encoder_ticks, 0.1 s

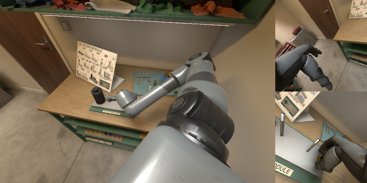R joints 28 83 -70 137 26 -91 136, 411 -324 50, 0 0 -100, 46 -89 0, 36, tips 17 20 123, 26 73 124, 6 72 125, -13 40 63. L joints 20 47 -7 128 39 -97 36, 541 273 255, 0 0 -100, -100 0 0, 96, tips 17 13 122, 29 -106 123, 6 -107 125, -18 -107 121. Torso joints 731. Base. Head -48 48. Camera 102 -58 624, 45 -50 -74, -74 -67 0
2367,2998,1254,3605,2343,1010,3591,36,17,20,123,26,73,124,6,72,125,-13,40,63,2274,2586,1973,3507,2495,945,2460,96,17,13,122,29,-106,123,6,-107,125,-18,-107,121,731,0,0,2048,1501,2595

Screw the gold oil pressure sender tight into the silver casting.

2318,3117,1226,3629,2185,1264,3415,38,17,19,123,26,75,124,6,72,125,-13,40,66,2275,2586,1971,3504,2493,946,2460,96,17,13,122,29,-106,123,6,-107,125,-18,-107,121,730,0,0,2048,1502,2595
